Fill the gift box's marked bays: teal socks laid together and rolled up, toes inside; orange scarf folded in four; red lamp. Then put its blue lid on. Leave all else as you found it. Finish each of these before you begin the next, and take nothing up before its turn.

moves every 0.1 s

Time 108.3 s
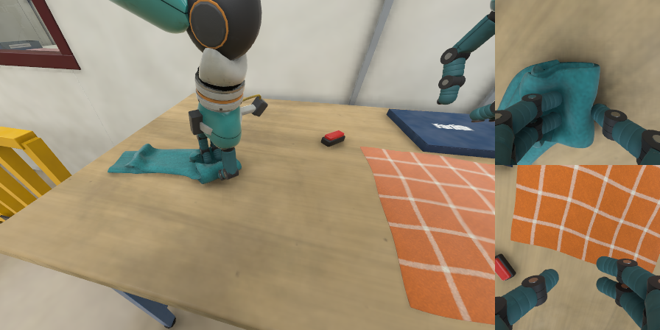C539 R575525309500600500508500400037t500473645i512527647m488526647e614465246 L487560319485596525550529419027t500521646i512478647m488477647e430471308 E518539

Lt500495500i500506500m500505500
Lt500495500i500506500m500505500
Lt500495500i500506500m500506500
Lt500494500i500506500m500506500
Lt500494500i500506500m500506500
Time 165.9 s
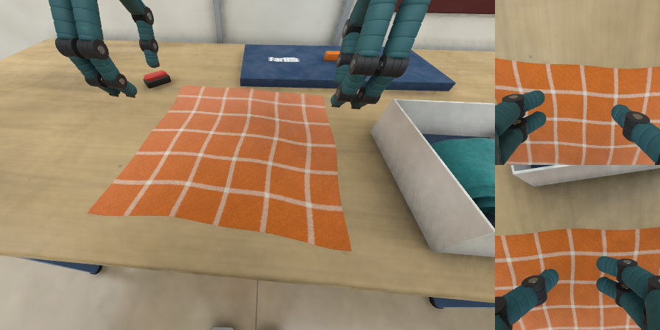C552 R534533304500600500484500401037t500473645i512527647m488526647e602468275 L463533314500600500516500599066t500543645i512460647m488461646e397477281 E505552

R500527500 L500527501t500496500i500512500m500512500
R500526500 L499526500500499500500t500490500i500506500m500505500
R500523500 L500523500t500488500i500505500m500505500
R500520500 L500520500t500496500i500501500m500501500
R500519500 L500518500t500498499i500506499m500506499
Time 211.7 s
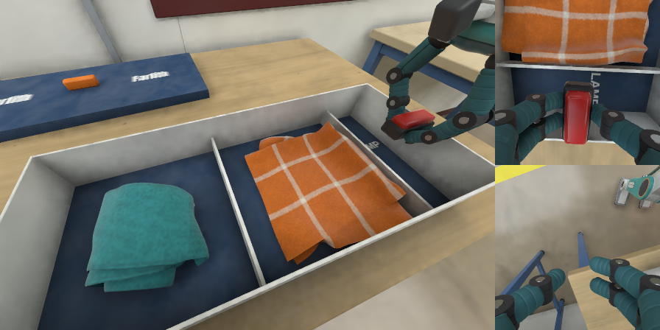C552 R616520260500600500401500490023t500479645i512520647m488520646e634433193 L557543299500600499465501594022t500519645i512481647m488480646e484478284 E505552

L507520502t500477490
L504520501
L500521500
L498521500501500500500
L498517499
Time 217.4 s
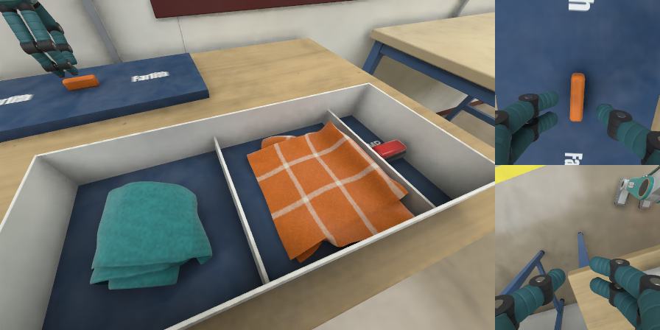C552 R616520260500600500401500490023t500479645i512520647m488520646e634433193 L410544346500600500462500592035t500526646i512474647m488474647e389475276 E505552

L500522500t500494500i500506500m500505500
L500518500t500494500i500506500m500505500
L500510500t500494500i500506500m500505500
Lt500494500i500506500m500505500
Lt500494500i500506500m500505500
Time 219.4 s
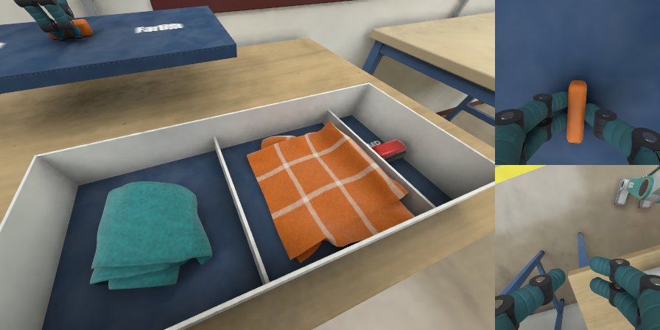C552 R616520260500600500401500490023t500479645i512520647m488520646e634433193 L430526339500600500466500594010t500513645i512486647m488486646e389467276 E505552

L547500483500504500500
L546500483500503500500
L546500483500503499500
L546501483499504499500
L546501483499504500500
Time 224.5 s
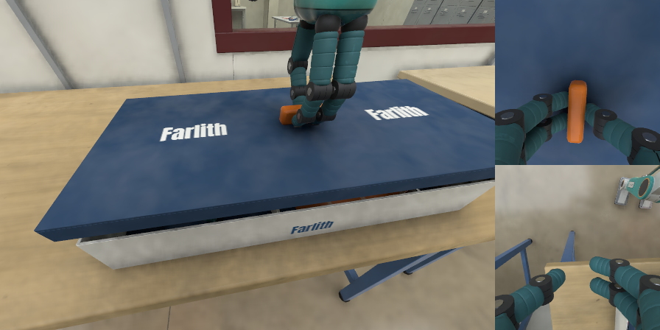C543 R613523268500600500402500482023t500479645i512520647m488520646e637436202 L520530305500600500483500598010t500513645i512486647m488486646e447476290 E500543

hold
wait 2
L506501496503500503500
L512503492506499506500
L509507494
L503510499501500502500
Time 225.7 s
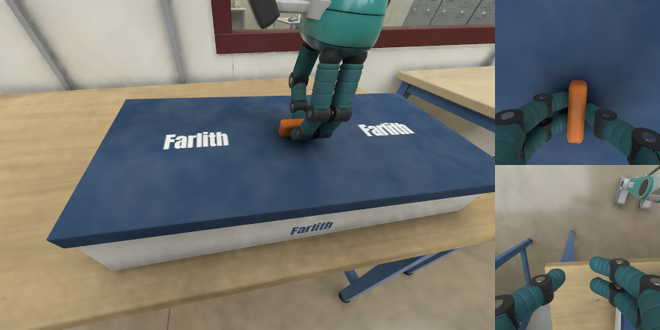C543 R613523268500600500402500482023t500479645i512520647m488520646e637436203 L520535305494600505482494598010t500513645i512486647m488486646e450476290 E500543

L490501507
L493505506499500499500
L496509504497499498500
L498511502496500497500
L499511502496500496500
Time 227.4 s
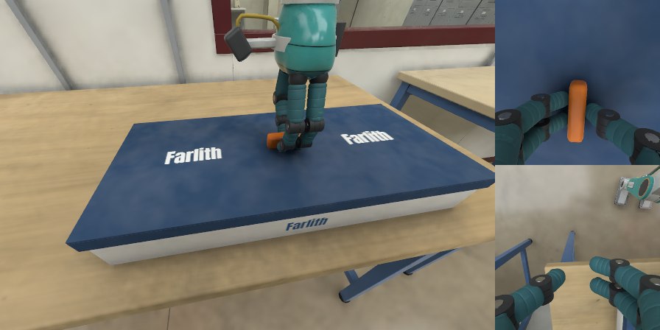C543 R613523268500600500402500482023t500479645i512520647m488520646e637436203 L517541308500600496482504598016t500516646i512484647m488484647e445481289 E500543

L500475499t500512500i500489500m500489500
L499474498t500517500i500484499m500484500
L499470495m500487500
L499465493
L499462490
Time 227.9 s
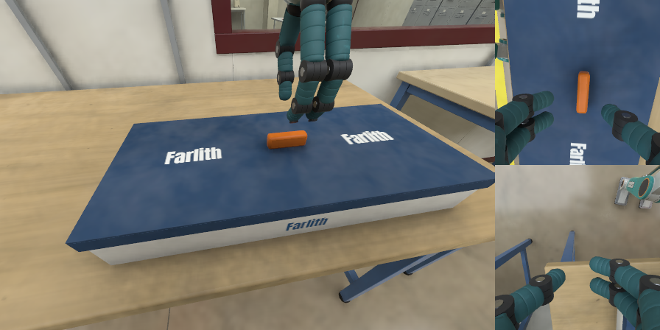C543 R613523268500600500402500482023t500479645i512520647m488520646e637436202 L517525305500600497482503598049t500533646i512468647m488468647e444473290 E500543

L498462489
L498469491
L499479494e500484500
L500490497e500489500
L500497499
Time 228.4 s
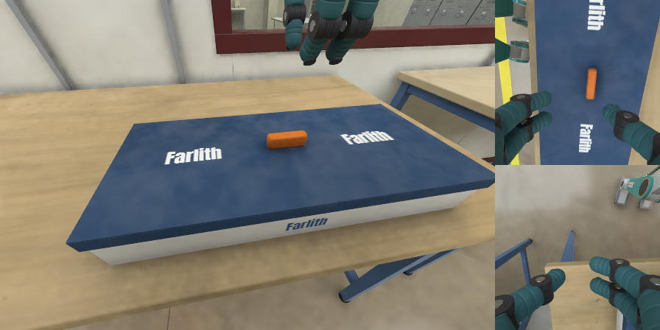C543 R613523268500600500402500482023t500479645i512520647m488520646e637436202 L516511301500600497482503598050t500534646i512467647m488467647e444464291 E500543

hold
hold
hold
hold
hold
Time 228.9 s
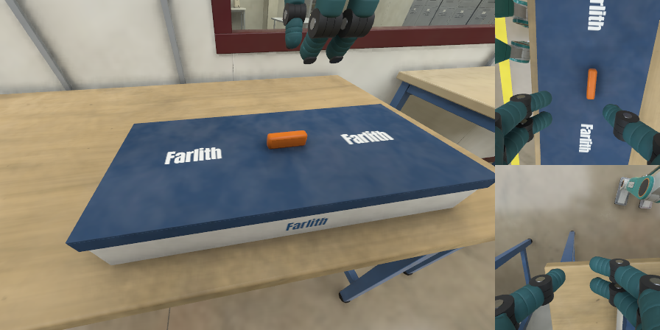C543 R613523268500600500402500482023t500479645i512520647m488520646e637436203 L516510301500600496482504598050t500534646i512467647m488467647e444464291 E500543

hold
hold
hold
hold
hold
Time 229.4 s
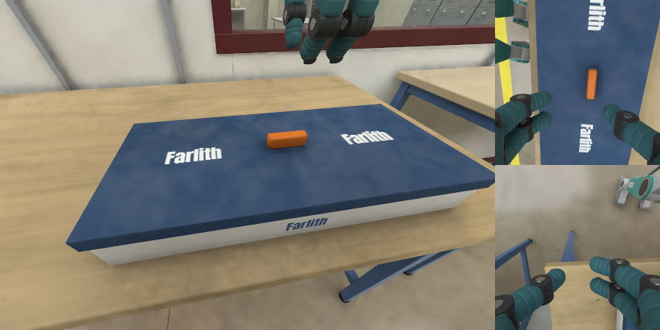C543 R613523268500600500402500482023t500479645i512520647m488520646e637436203 L516510301500600496482504598050t500534646i512467647m488467647e444464291 E500543

done
